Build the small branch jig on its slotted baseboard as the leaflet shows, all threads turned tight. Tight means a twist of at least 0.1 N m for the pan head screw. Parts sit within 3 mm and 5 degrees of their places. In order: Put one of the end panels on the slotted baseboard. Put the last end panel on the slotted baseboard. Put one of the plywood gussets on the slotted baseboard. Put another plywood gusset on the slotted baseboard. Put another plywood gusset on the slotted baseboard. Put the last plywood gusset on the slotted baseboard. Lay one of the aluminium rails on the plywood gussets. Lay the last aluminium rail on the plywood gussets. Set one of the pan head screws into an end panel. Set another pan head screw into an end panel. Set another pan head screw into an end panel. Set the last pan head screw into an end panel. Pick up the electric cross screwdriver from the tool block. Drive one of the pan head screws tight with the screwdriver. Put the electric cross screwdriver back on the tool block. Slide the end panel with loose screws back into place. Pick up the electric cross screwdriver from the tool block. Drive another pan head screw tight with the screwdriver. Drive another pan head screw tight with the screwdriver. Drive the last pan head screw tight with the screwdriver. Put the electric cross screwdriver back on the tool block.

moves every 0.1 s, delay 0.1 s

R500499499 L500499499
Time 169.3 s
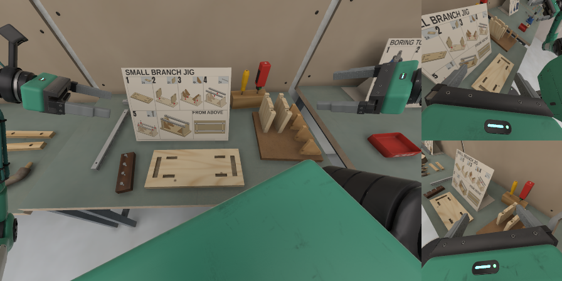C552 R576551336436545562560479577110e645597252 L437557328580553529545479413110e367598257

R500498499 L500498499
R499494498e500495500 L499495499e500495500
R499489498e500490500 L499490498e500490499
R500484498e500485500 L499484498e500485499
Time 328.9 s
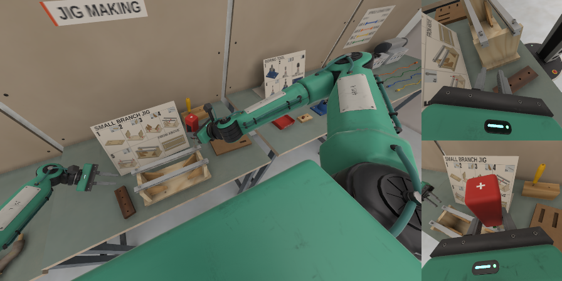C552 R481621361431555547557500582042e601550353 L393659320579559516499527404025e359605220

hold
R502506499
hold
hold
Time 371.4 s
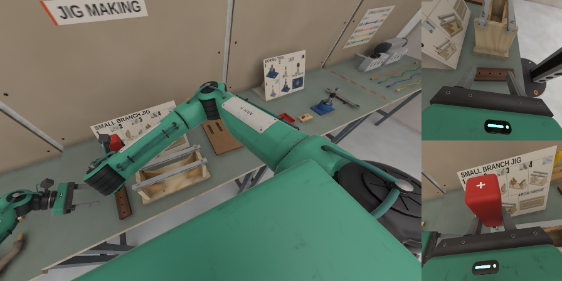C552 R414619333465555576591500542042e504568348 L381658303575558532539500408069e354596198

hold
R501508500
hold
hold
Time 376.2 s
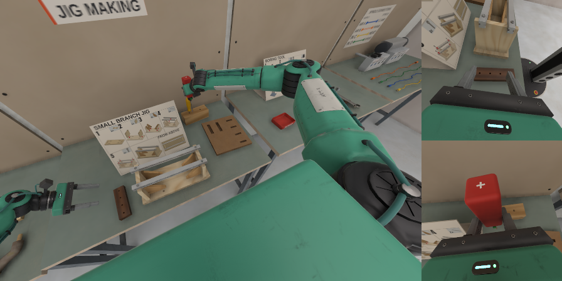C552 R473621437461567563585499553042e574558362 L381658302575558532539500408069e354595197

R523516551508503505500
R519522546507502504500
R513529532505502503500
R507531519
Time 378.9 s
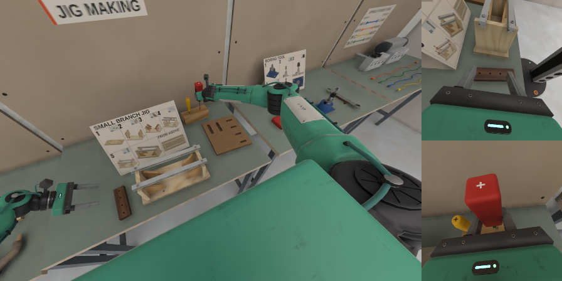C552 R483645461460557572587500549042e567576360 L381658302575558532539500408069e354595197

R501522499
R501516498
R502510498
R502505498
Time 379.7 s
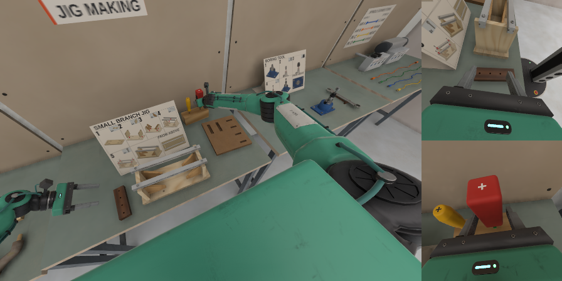C552 R483655461460557572587500549066e562584358 L381658302575558532539500408069e354595197

hold
R501500499
hold
hold
hold
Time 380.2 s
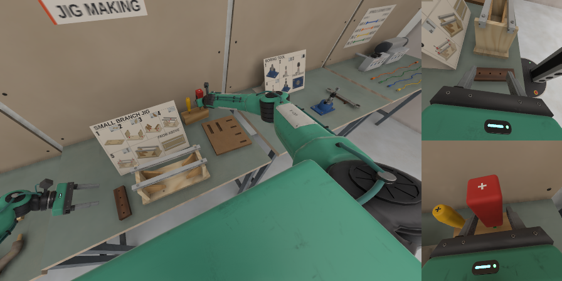C552 R483656461460557572587500549066e562584358 L381658302575558532539500408069e354595197

R508496486
R515492475
R519485471
R517479473
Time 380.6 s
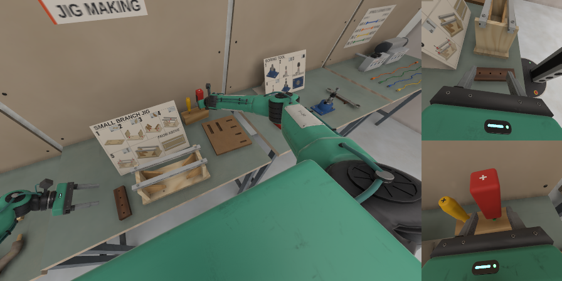C552 R487654454460557572587499549066e570584357 L381658302575558532539500408069e354595197

R513473478
R509470484
R506473488
R505480492
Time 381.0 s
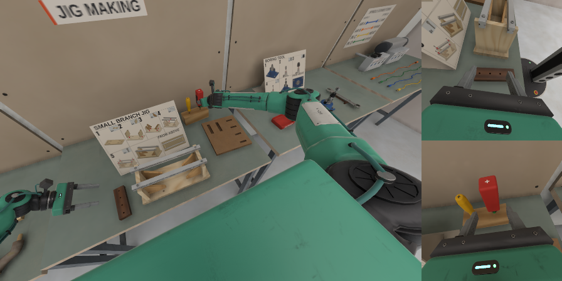C552 R491643446460557572587500549066e584580356 L381658302575558532539500408069e354595197

R503489495
hold
hold
hold
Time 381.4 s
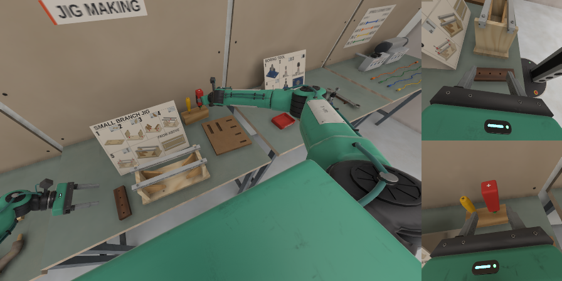C552 R492639445460557572587500549066e587577356 L381658302575558532539500408069e354595197

hold
hold
hold
hold
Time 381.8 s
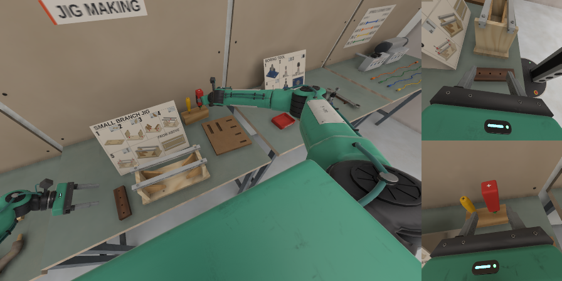C552 R492639445460557572587500549066e587577356 L381658302575558532539500408069e354595197

hold
hold
hold
hold
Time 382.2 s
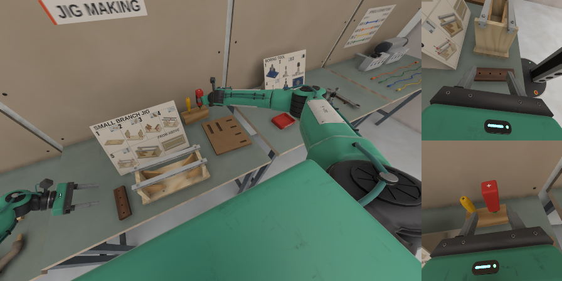C552 R492639445460557572587500549066e587577356 L381658302575558532539500408069e354595197

done
